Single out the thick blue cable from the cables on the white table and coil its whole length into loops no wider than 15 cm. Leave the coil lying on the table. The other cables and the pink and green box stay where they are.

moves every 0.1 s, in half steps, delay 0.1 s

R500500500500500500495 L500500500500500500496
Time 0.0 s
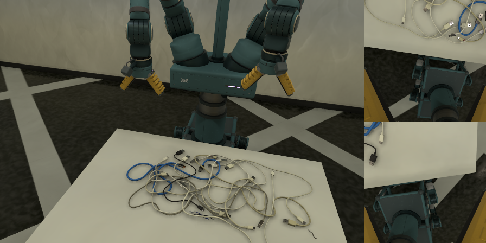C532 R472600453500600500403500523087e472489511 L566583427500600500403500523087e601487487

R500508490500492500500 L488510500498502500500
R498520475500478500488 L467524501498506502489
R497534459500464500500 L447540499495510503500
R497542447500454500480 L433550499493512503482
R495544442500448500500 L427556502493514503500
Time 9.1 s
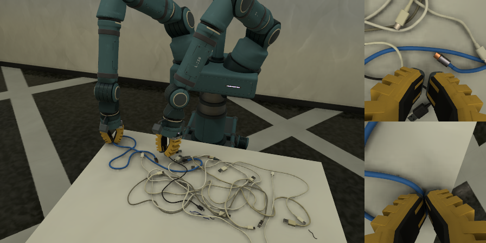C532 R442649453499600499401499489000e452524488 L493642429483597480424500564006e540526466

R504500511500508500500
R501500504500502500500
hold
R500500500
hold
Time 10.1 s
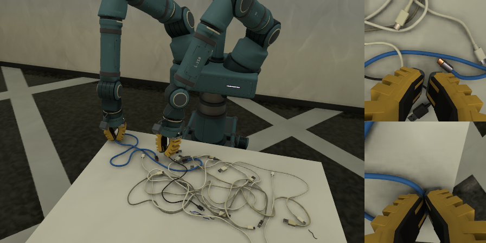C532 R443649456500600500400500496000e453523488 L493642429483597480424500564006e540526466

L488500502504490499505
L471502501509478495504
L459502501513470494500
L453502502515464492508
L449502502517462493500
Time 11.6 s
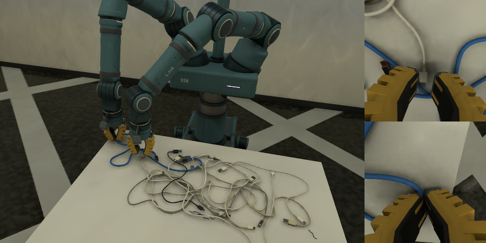C532 R443649456500600500400500496000e453523488 L472643430500600500401500514018e528544468

L500520502500488500500
L500524502500484500500
L500522502500484500500
L502518502500488500500
L502516502500490500500
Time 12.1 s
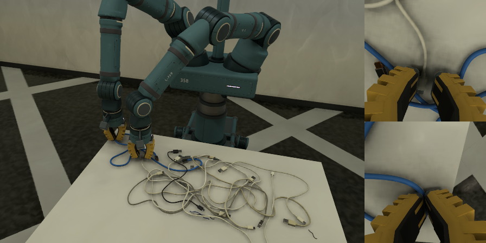C532 R443649456500600500400500496000e453523488 L472648430500600500400500502018e527548468

L500512500
L500514502500498500489
L500516502
L500516502
L500518502
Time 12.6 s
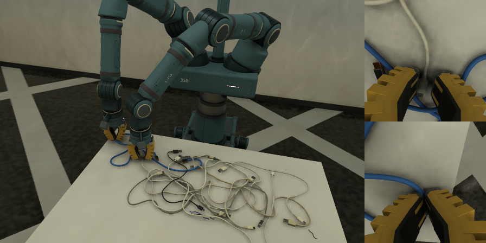C532 R444649456500600500400500496000e453523488 L472649430501600500400501498012e526549468

hold
hold
hold
L496518501500500502507
hold
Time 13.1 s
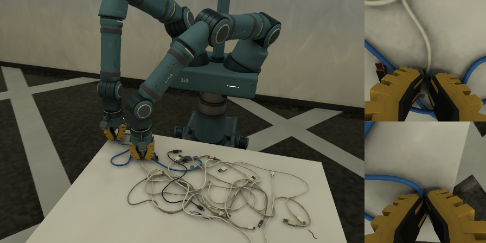C532 R444649456500600500400500496000e453523488 L472650430501600501400501498008e526549468

hold
hold
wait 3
L496512501497500504490
L496510501
hold
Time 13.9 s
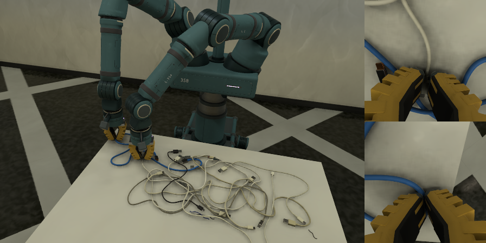C532 R444649456500600500400500496000e453523488 L472649430501600500400501498003e526549468

L498508502
L502490500500504500500
L506472499500508500500
L517462495500516500500
L527470494500526500500
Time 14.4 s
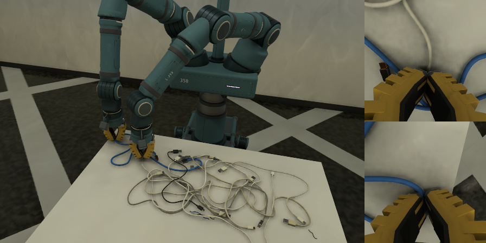C532 R443649456500600500400500496000e453523488 L473646430500600500400500501000e527545468

L526486492500526500500
L513496496
hold
L500500500
L500500500
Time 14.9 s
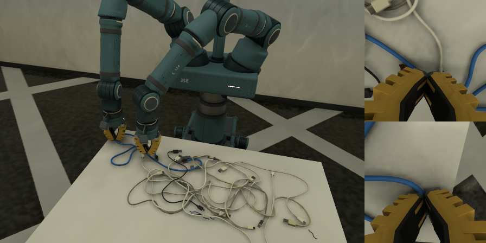C532 R443649456500600500400500496000e453523488 L477642429500600500401500516000e531540466

L509500497500508500500
L517500495500520500500
L528502492500528500500
L534502491500532500500
L536500490500536500500
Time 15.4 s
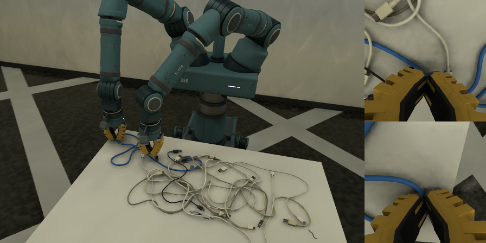C532 R443649456500600500400500496000e453523488 L481642428500600500404500528000e534539465

L536500490500536500500
L532506491500532500500
L526516492500526500500
L517524495500518500500
L511530498500510500500
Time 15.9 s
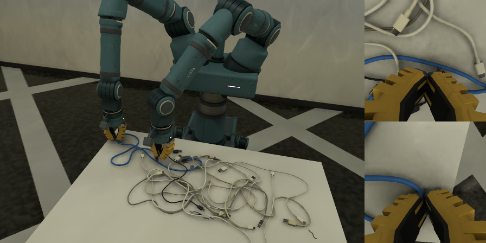C532 R443649456500600500400500496000e453523488 L490644425500600500417500556000e541538460

L504524501
L502510500500502500500
hold
hold
L494488499500490500510
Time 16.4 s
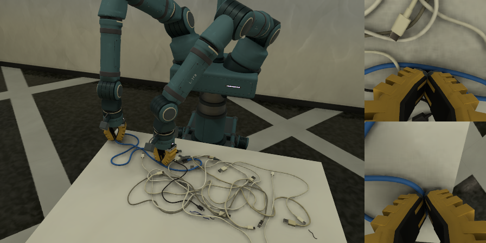C532 R443649456500600500400500496000e453523488 L491648425500600500420500561000e541541459

L486476498500478500500
L480474499500472500500
L474478500500468500510
L467488501500464500500
L464496500500464500500
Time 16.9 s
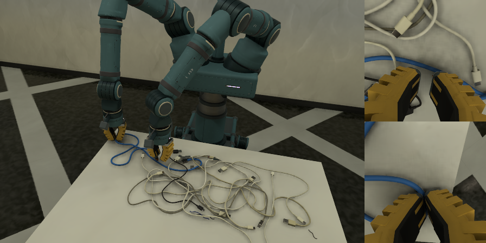C532 R443649456500600500400500496000e453523488 L486643425500600500408500540014e537539463

L465500500500464500500
L464500500500464500500
L464500500500464500500
L465504500500466500504
L472512499500472500500
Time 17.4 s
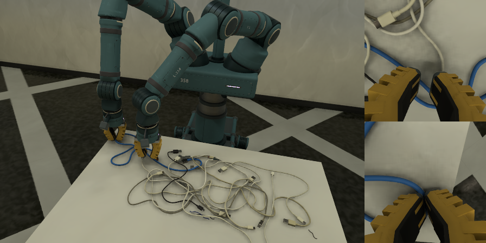C532 R443649456500600500400500496000e453523488 L477643425500600500400500510014e531543466

L478520500500478500500
L490530500500488500500
L498534500
L500526498
L500514500500500500480
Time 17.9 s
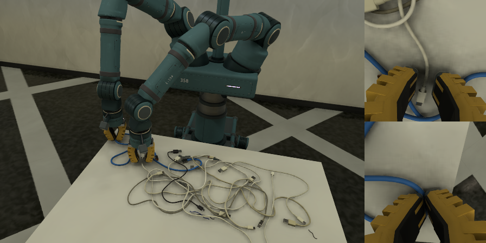C532 R443649456500600500400500496000e453523488 L472649425500600500400500493020e527552468

L502514500
hold
L504514501
hold
L500514500
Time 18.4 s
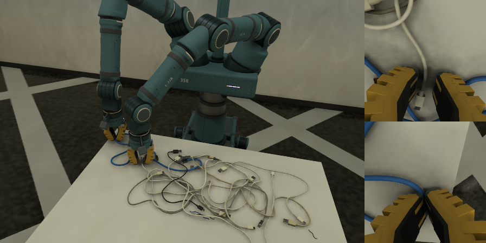C532 R443649456500600500400500496000e453523488 L472650425501600500400501492013e526553468

hold
hold
L502490498500506502500
L509470497500510502500
L519462497500518502500
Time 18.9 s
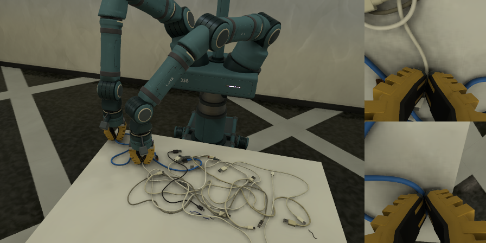C532 R443649456500600500400500496000e453523488 L473650425500600500400500494000e527552467

L529468497500528500500
L535484494500534500500
L540496490500536500500
L540500490500536500500
L540500492500536500500
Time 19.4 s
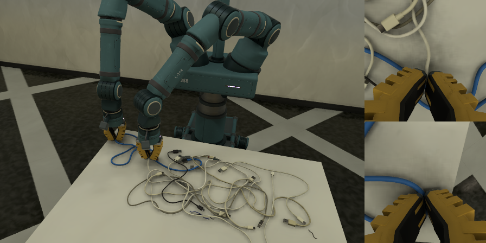C532 R443649456500600500400500496000e453523488 L481643423500600500402500520000e533542464

L534504493500530498500
L525510494500526498500
R500502500 L517518497502518500500
R500506500500500500517 L512524498500510500516
L506516499500504500500
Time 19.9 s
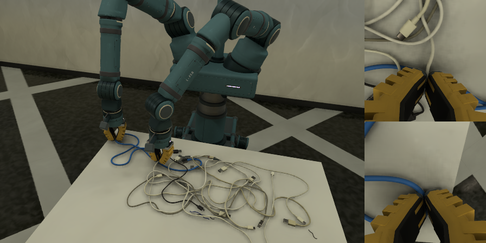C532 R443649456500600500400500496000e453523488 L489646422500600500411500546000e539542460

hold
L500500500
hold
hold
hold
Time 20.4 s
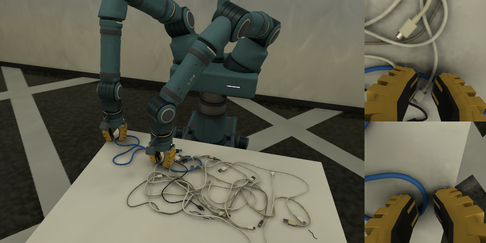C532 R443650456500600500400500496019e453523488 L490648422500600500412500547018e540542460

hold
R500496500 L500496500
R500476500 L500482502
R501458496500498500500 L499466508
R501454482500486500500 L496462522500490500500
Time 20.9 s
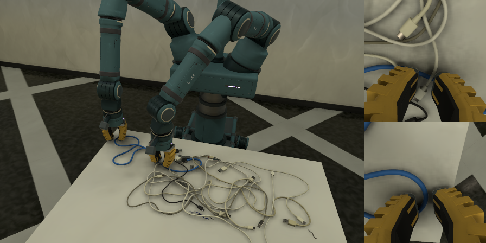C532 R443648456500600500400500496019e453522489 L490646422500600500412500547018e540541460

R501466468500474500500 L494468537500478500500
R499476455500466500500 L490476547500472500500e492458523
R502482454500464500500 L490480551500472500500
R503486456500466500500 L490482549500474500500
R503488460500470500500 L493486543500476500500
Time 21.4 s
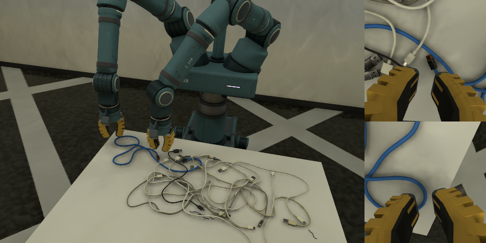C532 R444639447500600500404500472019e453518491 L488638432500600500404500529018e538530465

R499490469500478500500 L495490532500482500500
R500492478500484500500 L496492524502486498500
R500496488500490500500 L498494514
L499498504500498500500
R502500498
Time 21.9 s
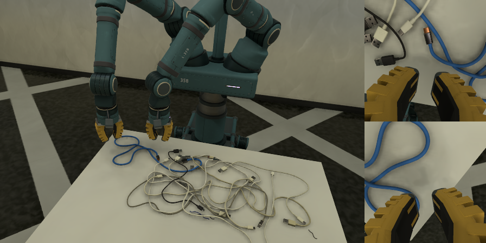C532 R444636440500600501411500454019e452521490 L486635440500600500401500514018e535525471

hold
hold
hold
R501502496500484500500 L487504516490492500500
R502504490500468500500 L472508534478484500503
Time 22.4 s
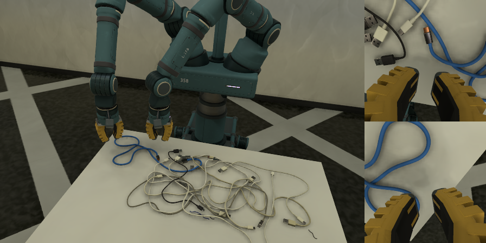C532 R444636439500600501412500453019e452520490 L486635440500600499401500513018e535525471

R502504488500456500500 L459510550468478499500
R505504485500446500500 L454514555462472498504
R505506483500442500500 L453516549462470498500
R505506483500440500500 L449518538464470498500
R507506483500440500500 L450520522468470497500
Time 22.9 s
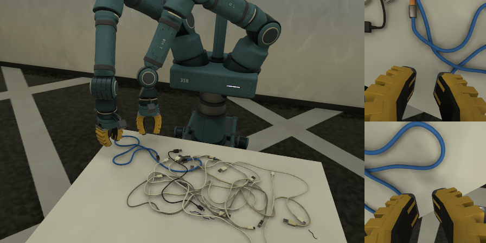C532 R445638435500600501444501417019e450524490 L475639453505595469401501489024e514524499

R505504483498444500500 L456522509474474496500
R504504488500466500500 L475514502486484498500e478540525
Le499508492
R502500498500498500503 L500500498e507494483
R501500496498482500500 L492504501496496499500e499508494
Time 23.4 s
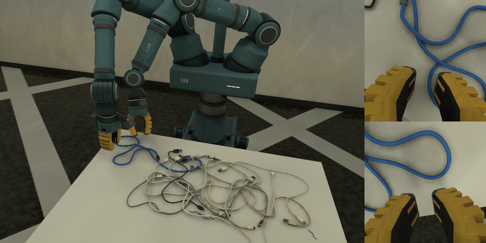C532 R446639432500600501473501404019e447528490 L467642455512589456404500473024e503536514

R502504490500458500500 L480510501490490498500e489528504
R508510489500444500500 L482512499492490497500
R513512494500440500500
R516514503500440500500
R517516509500442500500
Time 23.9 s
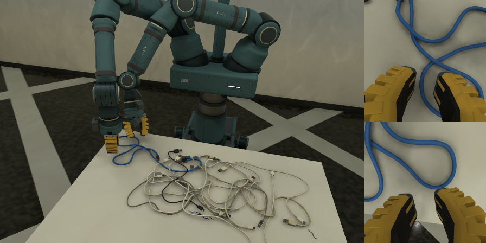C532 R448641431500600500517500401024e445531490 L464644455516587453405500467024e502540513

R517516509500446500500
R515514509500454500500
R513512506500462500500
R509510506500470500500
R506506503500482500500
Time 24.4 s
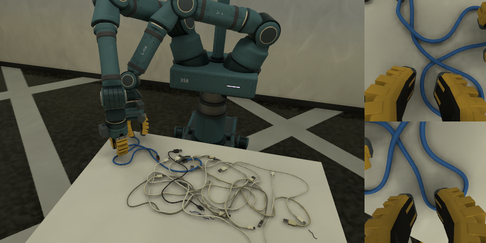C532 R452644433499600500558500418024e444534490 L464644455516587453405500468024e502540513

hold
R500500500
hold
hold
R500508500 L502508502
R500518502 L504518503
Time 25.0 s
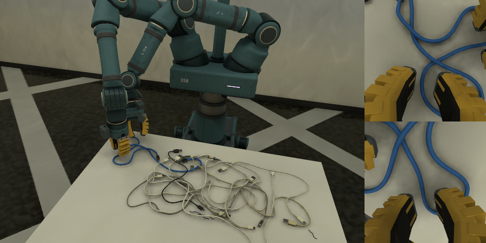C532 R453645433499600500562500421024e443534490 L465645455516587453405500468024e502540513

R500522502 L504522503
R498520500500500500485 L500520500500500502476
R500512500 L500516500
R500506500 L500512500
L500508500
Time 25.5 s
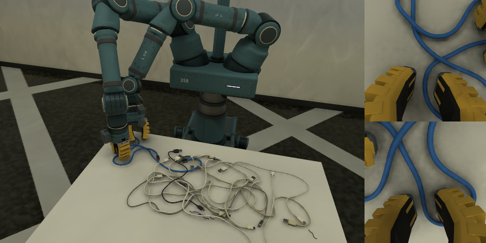C532 R452650433499600500562500422018e443537488 L465649455516587453405500468024e501543514

L500510500
hold
R498502500 L500512500500500498500
R500502500 L500510500
hold
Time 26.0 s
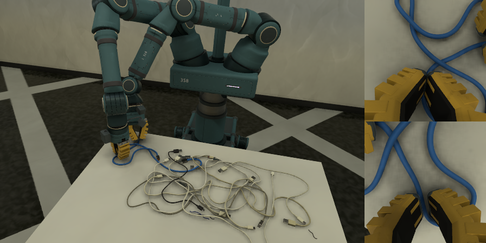C532 R452650433499600500562500422009e443538488 L465649455516587453405500468000e501544514

hold
R498502500500510500500e493504505
R498502500500520500500
R498502502500528500500
R498500500500534500500e498500502
R498500502500536500500
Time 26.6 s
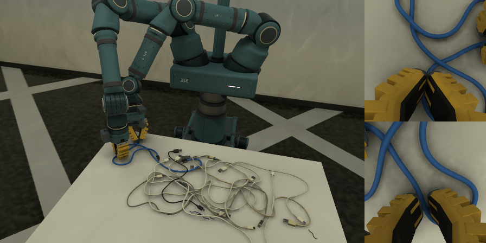C532 R452650434499600500551500414009e443538488 L465649455516587453405500468000e501544514

R498500502500536498500
R498500498500534500500e500498502
R495502495500528500500
R491502492500516500500
R490500486
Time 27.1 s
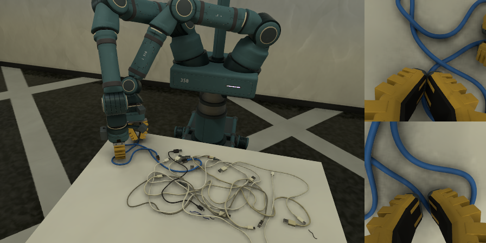C532 R452650434500600500522500402010e443538489 L465649455516587453405500468000e501544514

R489500482
R487502480
R487502480
R489502482
R489504482
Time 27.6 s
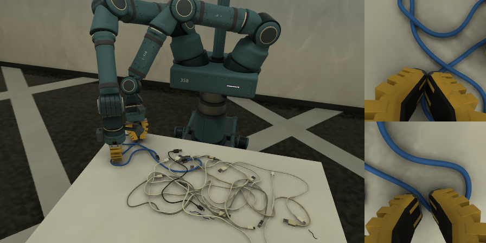C532 R450650431500600501519501402011e442540488 L465649455516587452405500468000e501544513

R488504484
hold
R492504489
hold
hold
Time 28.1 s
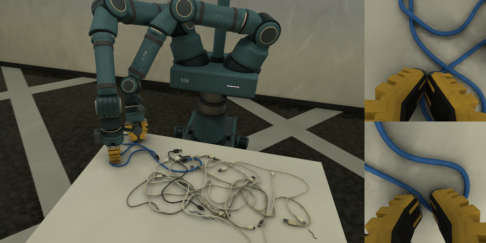C532 R449650429500600502519501402011e442541488 L465649455516586452405500468000e501544513

hold
R499502496496494501496
R502502502496486501510
R503502505498468500508
R505500507500450500500
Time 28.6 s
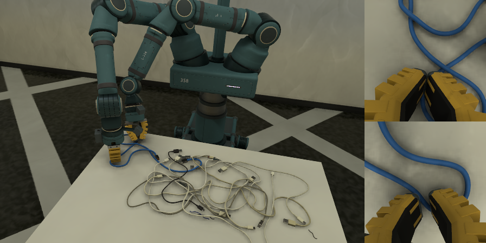C532 R449650430500600500524500403009e442540488 L465649455516587452405500468000e501544513

R503500505500438500500
R500502500500432500500
R498508500500442500500
R500508500500456500480
R500508500500474500500
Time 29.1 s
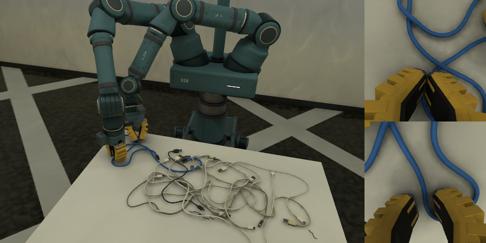C532 R450650430500600500571500429020e439542490 L465649455516587452405500468000e501544513

R500508500
hold
R498510500
hold
hold
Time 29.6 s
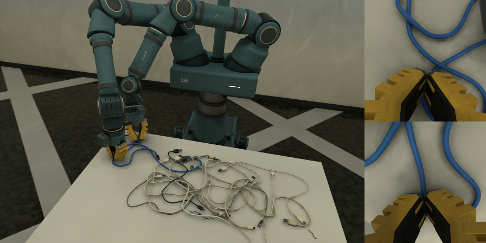C532 R450650430500600500578500438000e439543491 L465649455516586452405500468000e501544513

hold
R500508500
R500502500
R500500500500510500500
R502500502500524500500
R502500500500532500500
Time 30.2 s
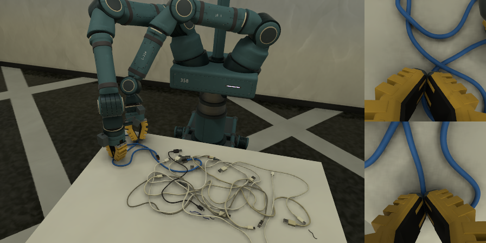C532 R450650430500600500575500434000e439543491 L465649455516587452405500468000e501544513

R502500500500536500500
R502500500500536500500
R502502500500536500500
R504502499500536500500
R502500500500536500500
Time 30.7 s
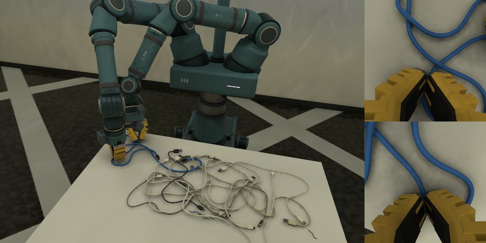C532 R451650431499600500546500411000e442540489 L465649455516587452405500468000e501544513

R502500500500536500500
R504502499500534500500
R504502501500534500500
R504500501500534498500e500500500
R502500500500536500500e496504501
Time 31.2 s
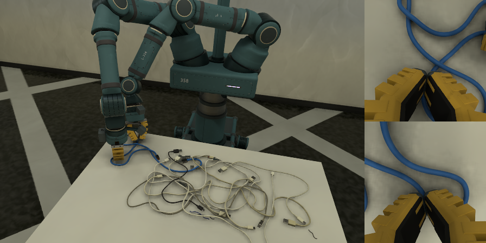C532 R452650431499600500518500402000e444539487 L465649455516587452405500468000e501544513

R502502502500536500500
R504502503500536500500e500500500
R504500501500534500500
R504500501500534500500e500500500
R504502501500536500500
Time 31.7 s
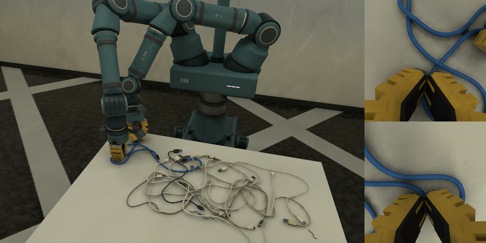C532 R453650432500600500484500401000e443539488 L465649455516587452405500468000e501544513

R502502502500536500500e498500502
R504500503500536500500
R504502503500536500500e498500502
R504502501500534500500
R502500500500534500500e500498502
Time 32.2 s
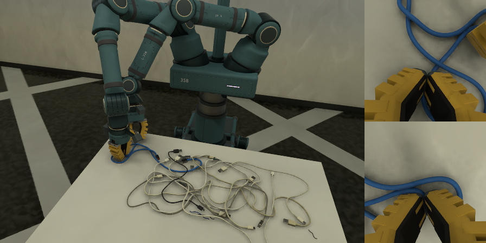C532 R454650433499600500452500412000e443538488 L465649455516587452405500468000e501544513

R504500501500536500500
R504502499500536500500e498502502
R503500496498536500500
R503500496498536500500e498500502
R503500494498536500500
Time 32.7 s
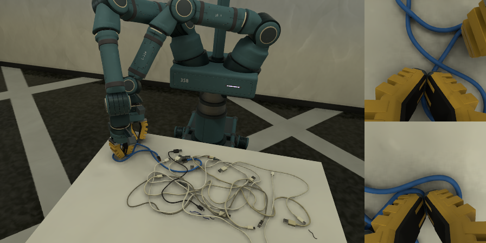C532 R455650434500600501426500432000e443538488 L465649455516586452405500468000e501544513

R501500492498528500500e498502502
R502500490498516500500
R498502498500494500500e502498498 L500502500500500500500
hold
L500502500
